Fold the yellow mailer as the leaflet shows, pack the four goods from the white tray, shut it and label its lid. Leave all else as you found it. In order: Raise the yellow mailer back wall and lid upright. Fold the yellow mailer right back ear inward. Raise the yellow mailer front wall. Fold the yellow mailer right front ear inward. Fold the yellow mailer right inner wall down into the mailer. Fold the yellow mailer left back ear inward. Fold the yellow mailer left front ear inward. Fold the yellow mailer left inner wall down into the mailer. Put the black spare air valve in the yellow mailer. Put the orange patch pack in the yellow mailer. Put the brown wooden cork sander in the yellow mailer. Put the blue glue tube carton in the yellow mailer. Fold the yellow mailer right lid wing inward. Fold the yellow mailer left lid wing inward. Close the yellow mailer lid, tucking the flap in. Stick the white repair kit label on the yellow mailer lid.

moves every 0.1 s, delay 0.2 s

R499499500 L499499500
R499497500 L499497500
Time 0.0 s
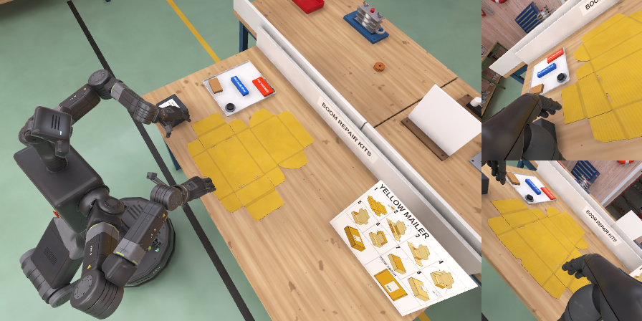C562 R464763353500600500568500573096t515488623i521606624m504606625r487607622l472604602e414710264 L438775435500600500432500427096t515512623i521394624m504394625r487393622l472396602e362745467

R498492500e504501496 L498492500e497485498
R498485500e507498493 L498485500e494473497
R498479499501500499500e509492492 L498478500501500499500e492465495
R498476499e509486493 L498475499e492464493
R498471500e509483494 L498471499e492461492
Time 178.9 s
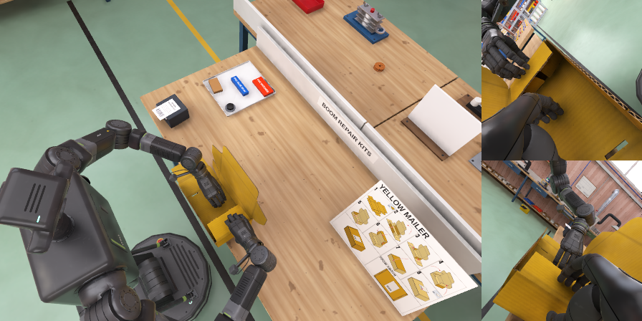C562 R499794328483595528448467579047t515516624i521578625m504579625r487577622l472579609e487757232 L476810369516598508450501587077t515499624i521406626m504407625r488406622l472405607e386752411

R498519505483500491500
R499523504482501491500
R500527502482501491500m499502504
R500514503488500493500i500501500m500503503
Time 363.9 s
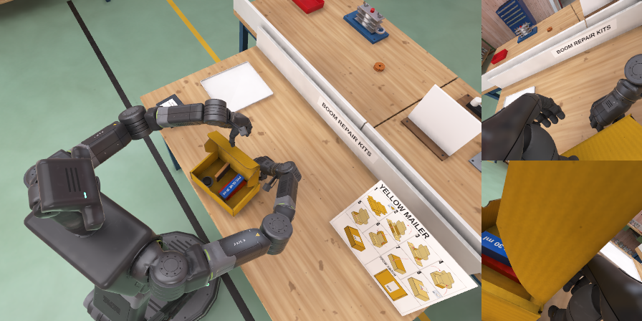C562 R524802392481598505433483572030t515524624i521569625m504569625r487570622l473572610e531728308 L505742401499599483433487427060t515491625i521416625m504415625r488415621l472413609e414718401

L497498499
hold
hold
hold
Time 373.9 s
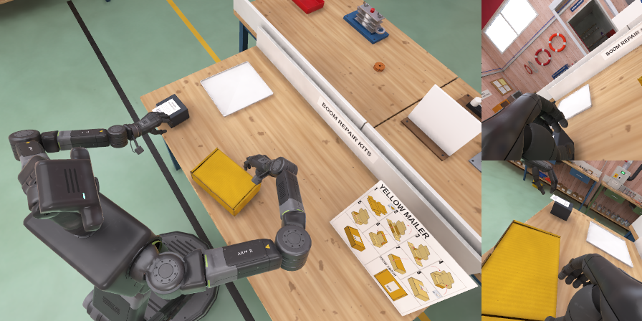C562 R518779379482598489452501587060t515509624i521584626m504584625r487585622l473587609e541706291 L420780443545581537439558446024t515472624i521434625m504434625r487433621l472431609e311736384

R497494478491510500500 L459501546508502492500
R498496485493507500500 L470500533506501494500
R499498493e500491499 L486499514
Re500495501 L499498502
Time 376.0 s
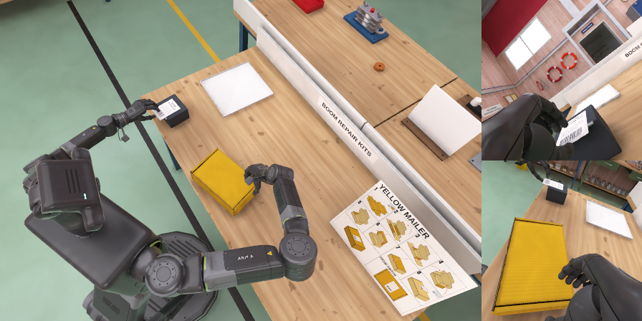C562 R517777369480596478466514593060t515509624i521584626m504584625r487585622l473587609e542700286 L405792465555571544445571456024t515472624i521434625m504434625r487433621l472431609e322759373

L506500503
hold
hold
R500499499
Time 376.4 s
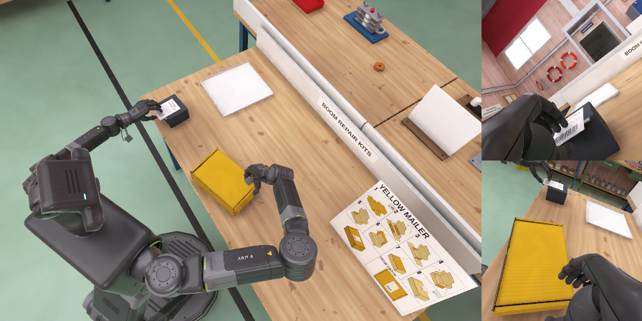C562 R517777369480596478466514593060t515509624i521584626m504584625r487585622l473587609e542700286 L407794467556571544445571456024t515472624i521434625m504434625r487433621l472431609e325760374

hold
hold
hold
L499499500
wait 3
Lt500497500i500502500m500503500r500502500l500503500
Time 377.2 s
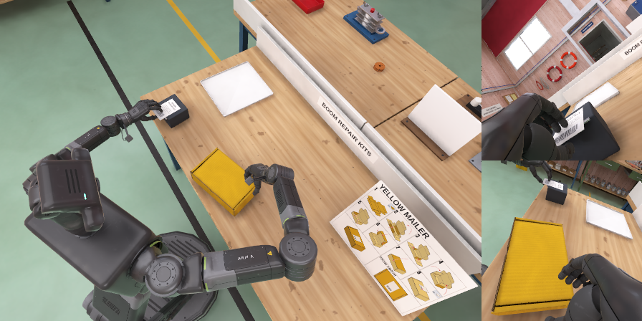C562 R517777369480596478466514593060t515509624i521584626m504584625r487585622l473587609e542700286 L407794467555571544445571456024t515472624i521434625m504434625r487433621l472431609e325760374

Lt500495500i500504500m500505500r500505500l500506500
Lt500495500m500505500
Lt500495500i500504500m500505500r500505500l500506500
Lt500496500i500504500m500505500r500505500l500506500
Lt500496500i500504500m500505500r500505500l500506500
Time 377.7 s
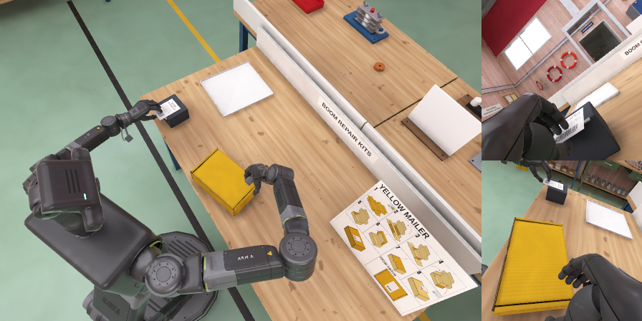C562 R517777369480596478466514593060t515509624i521584626m504584625r487585622l473587609e542700286 L407794467555571544445571456014t515467624i521438625m504439625r487438621l472437609e325760374

Lt500495500i500504500m500506500r500505500l500506500
Li500504500m500501499r500505500l501506500
Lt500494500i500504500r500505500
Lt500499499i500505500r500505500
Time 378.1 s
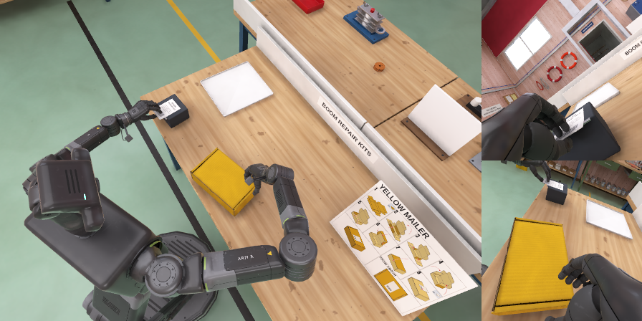C562 R517777369480596479466514593060t515509624i521584626m504584625r487585622l473587609e542700286 L407793467556570544445571456007t515464625i521443625m504442627r487444622l472445610e324760374

Lt500495498i500502499m500503499r500501500
Lt501489496i500504498m500504499r501503499
Lt502483494i500505497m500505499r501503499
Lt501485495l500499500
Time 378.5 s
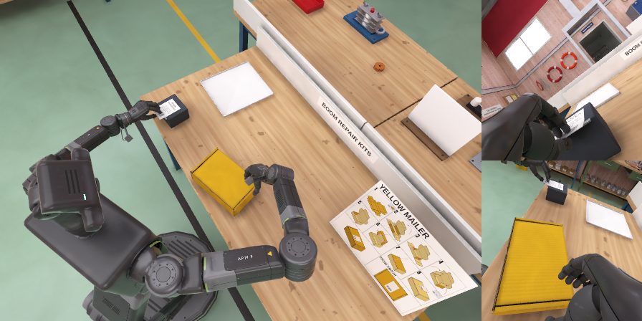C562 R517777369480596479466514593060t515509624i521584626m504584625r487585622l473587609e542700286 L407793467556570544445571456003t515462624i521444625m504443625r487446622l473447609e324760374

Lt501489497i499507498m501506498r500504498
Lt501491497i499507498r501505498
hold
Lm500506497
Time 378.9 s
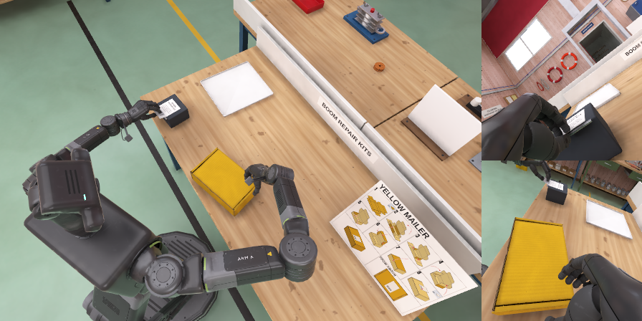C562 R517777369480596479466514593060t515509624i521584626m504584625r487585622l473587609e542700286 L407793467556570545445571456000t515458623i521444625m504444625r487446622l473447609e324760374

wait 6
L499503499
L497501497500500499500
L493499494501500498500
L491495492502499497500
L489489490503499496500
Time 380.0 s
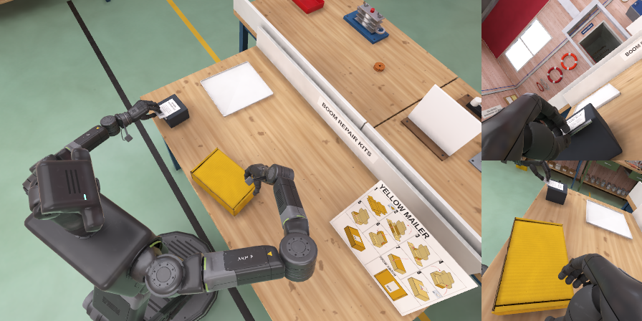C562 R517778369480596478466514593060t515509624i521584626m504584625r487585622l473587609e542700286 L407793467556569545446572457000t515459624i521445625m504444625r488447622l473447609e325761373

L489481491504500494500m500505498l500501500
L493475494506500492500
L495467496507500491500i500506497r499499500
L495462495507500491500
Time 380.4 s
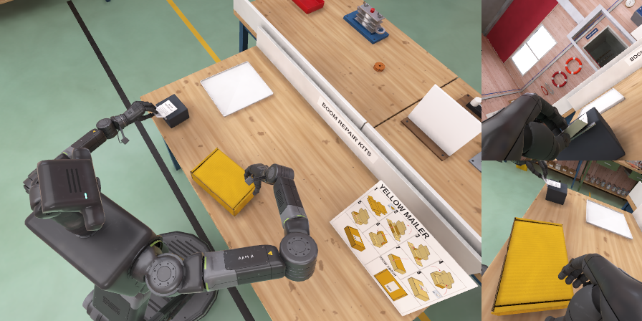C562 R517777369480596479466514593060t515509624i521584626m504584625r487585622l473587609e542700286 L403788464560563549451578461000t515457623i521446625m504447624r488451621l473447610e323763367

L493458495507500491500
L493458494506500491500
L495472495504500494500
hold
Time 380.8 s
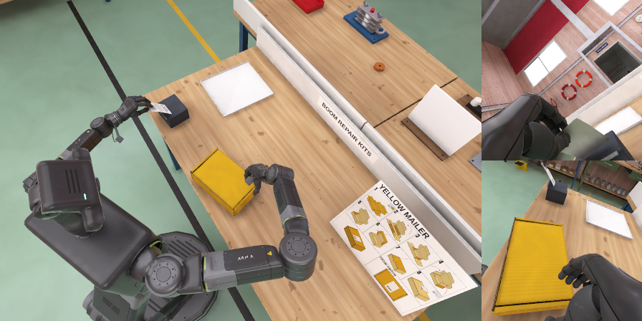C562 R517777369480596478466514593060t515509624i521584626m504584625r487585622l473587609e542700286 L401772463567550554461586468000t515457623i521446624m504447624r487449621l473447609e322764363

hold
hold
hold
hold
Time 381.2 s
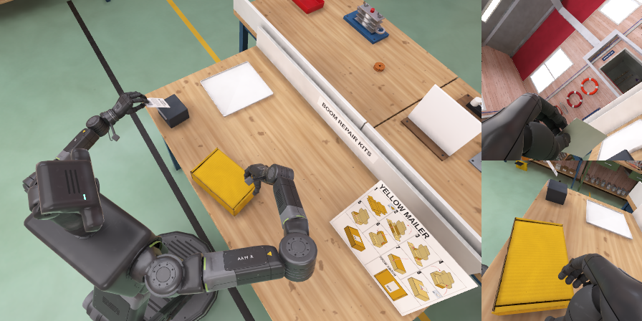C562 R517777369480596478466514593060t515509624i521584626m504584625r487585622l473587609e542700286 L400767462569546555464589471000t515457623i521446624m504447624r487449621l473447609e322764362

Le503502499
Le506506497
Le510509495
Le512510495
